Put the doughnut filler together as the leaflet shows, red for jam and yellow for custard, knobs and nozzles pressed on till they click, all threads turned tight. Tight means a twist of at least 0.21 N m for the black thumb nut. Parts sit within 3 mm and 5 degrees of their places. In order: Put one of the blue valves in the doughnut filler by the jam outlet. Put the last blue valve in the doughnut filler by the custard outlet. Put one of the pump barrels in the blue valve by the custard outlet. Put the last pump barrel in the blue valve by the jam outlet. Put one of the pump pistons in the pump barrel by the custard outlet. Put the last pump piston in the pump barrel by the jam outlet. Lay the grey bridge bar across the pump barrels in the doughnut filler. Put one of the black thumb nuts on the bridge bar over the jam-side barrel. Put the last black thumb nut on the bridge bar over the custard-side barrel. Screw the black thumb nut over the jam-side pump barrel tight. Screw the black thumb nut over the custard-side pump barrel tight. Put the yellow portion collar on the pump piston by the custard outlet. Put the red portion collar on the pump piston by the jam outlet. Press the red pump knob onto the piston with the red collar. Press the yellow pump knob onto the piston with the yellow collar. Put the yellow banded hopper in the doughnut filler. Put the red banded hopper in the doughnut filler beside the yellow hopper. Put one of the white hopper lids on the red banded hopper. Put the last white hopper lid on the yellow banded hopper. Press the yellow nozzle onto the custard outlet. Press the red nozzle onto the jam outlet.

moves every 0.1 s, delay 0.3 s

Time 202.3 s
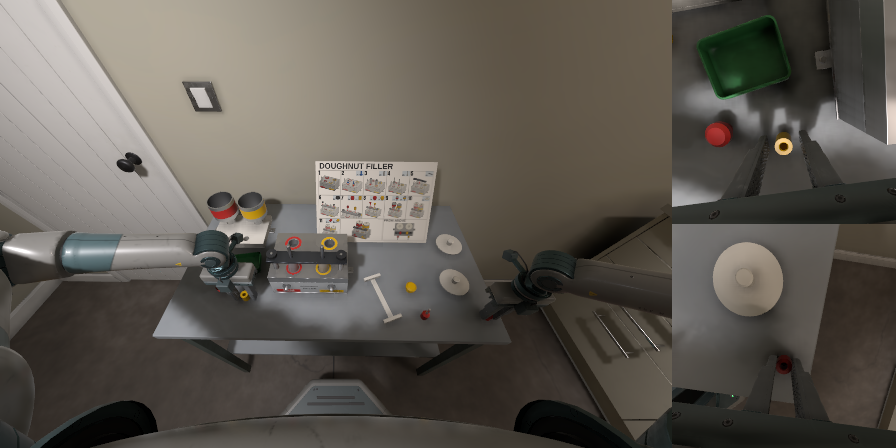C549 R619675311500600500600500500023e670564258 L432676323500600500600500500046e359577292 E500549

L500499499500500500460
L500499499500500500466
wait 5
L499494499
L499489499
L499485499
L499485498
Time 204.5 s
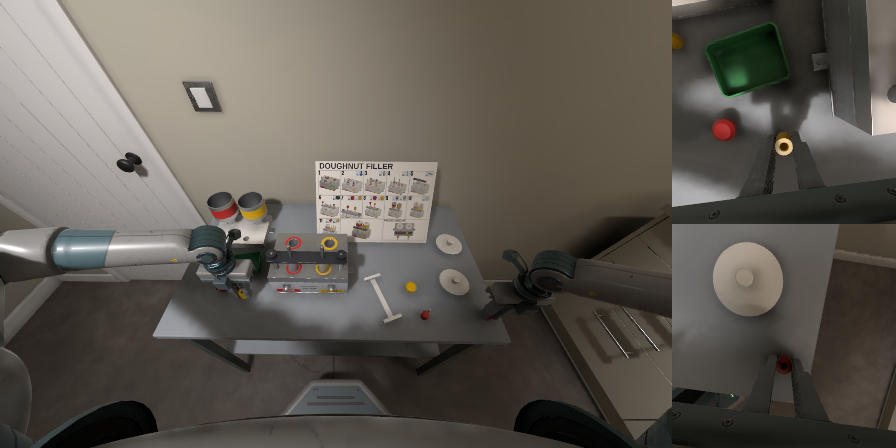C549 R619675311500600500600500500023e670564258 L432672323500600500600500500023e358576291 E500549

hold
hold
L500500499
hold
hold
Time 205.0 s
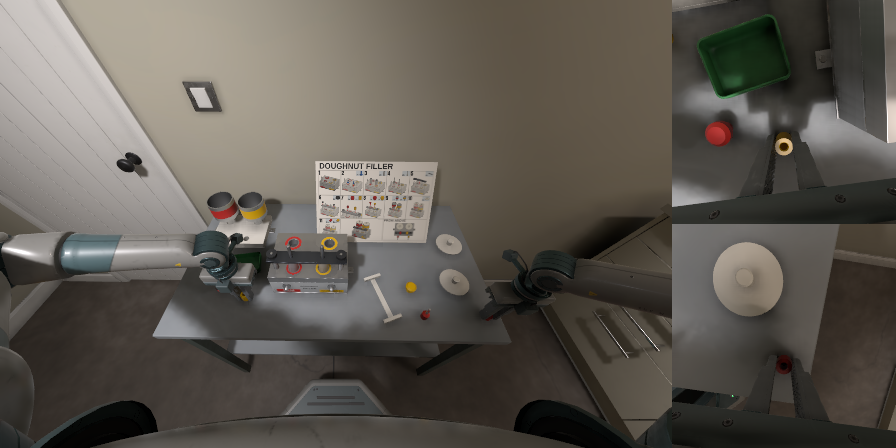C549 R619675311500600500600500500023e670564258 L432676323500600501600500500023e359578291 E500549

L499500500500500500511
hold
hold
L500499499
L500496499
L500489499
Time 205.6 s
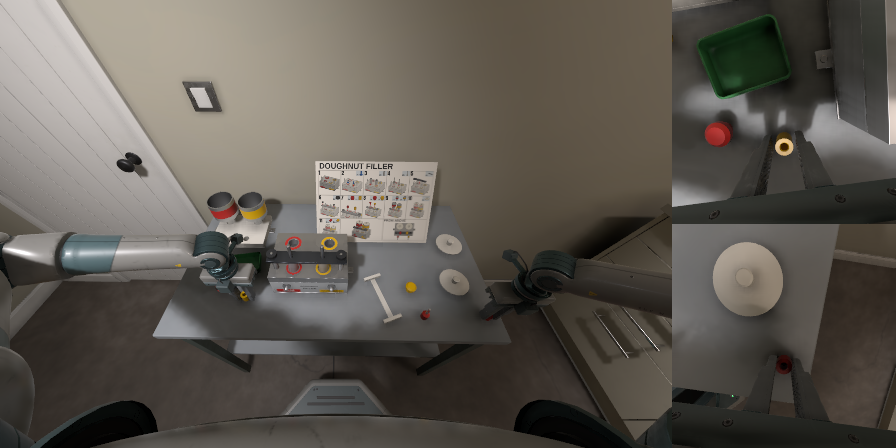C549 R619675311500600500600500500023e670564258 L432676323500600501600500500034e359578291 E500549

L500478499500500500510
L499466499
L500461499500500500507
L500464499
L500475499499499500500
L499486499e499490502
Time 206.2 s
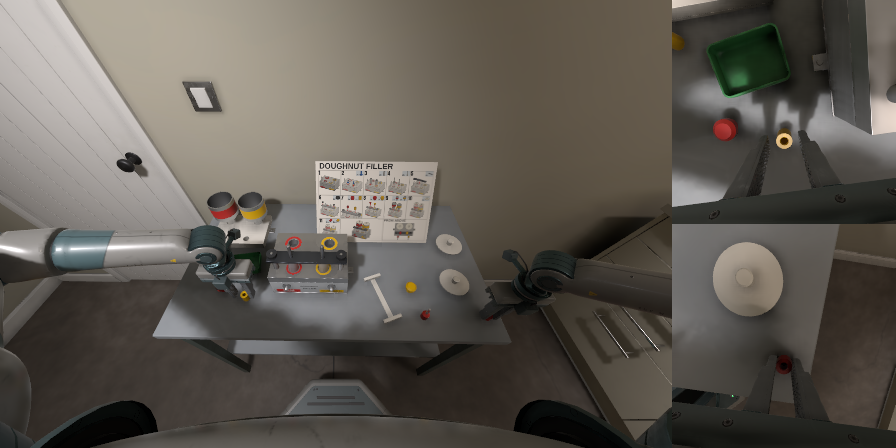C549 R619675311500600500600500500023e670564258 L432669323500600501600500500046e358576291 E500549

hold
L499498499500500500500
hold
hold
L500505499
